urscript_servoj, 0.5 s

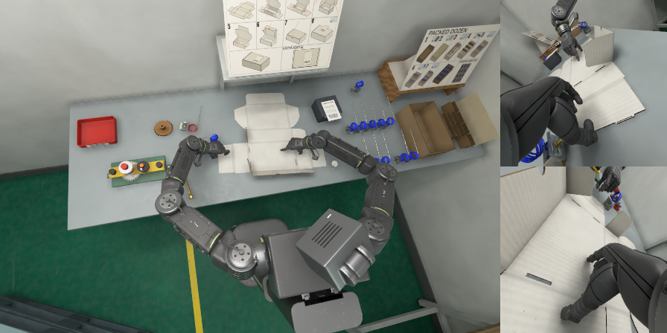R joints 57 46 -78 89 89 -47 -38, 513 -142 10, 0 -2 -100, 32 95 -2, 60, tips 13 -9 102, 12 91 103, 5 37 62, -8 34 56, -18 32 50. L joints 64 49 -84 68 130 -62 -84, 528 223 34, -6 -19 -98, -11 98 -18, 18, tips 14 -18 91, 14 -61 91, 5 -36 62, -9 -34 55, -18 -33 50. Torso joints 823. Base. Camera 142 246 1133, 27 -14 -95, -16 -98 9
servoj([1.0034, 0.7957, -1.3674, 1.5541, 1.5565, -0.8270, -0.6711]) # right
rq_move(66) # right
set_thumb([0.013, -0.009, 0.102]) # right
set_index([0.012, 0.091, 0.103]) # right
set_middle([0.005, 0.037, 0.062]) # right
set_ring([-0.008, 0.034, 0.056]) # right
set_little([-0.018, 0.032, 0.050]) # right
servoj([1.1164, 0.8476, -1.4613, 1.1896, 2.2690, -1.0749, -1.4599]) # left
rq_move(198) # left
set_thumb([0.014, -0.018, 0.091]) # left
set_index([0.014, -0.061, 0.091]) # left
set_middle([0.005, -0.036, 0.062]) # left
set_ring([-0.009, -0.034, 0.055]) # left
set_little([-0.018, -0.033, 0.050]) # left
set_torso([0.823])
set_base([0.000, 0.000, 0.0000])

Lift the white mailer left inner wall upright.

servoj([0.9985, 0.7819, -1.3774, 1.5333, 1.5499, -0.8304, -0.6768]) # right
rq_move(78) # right
set_thumb([0.012, -0.006, 0.102]) # right
set_index([0.016, 0.091, 0.103]) # right
set_middle([0.006, 0.036, 0.062]) # right
set_little([-0.017, 0.032, 0.050]) # right
servoj([1.1038, 0.8341, -1.4577, 1.1547, 2.2689, -1.0895, -1.4857]) # left
rq_move(200) # left
set_little([-0.017, -0.033, 0.050]) # left
set_base([0.000, 0.000, -0.0001])
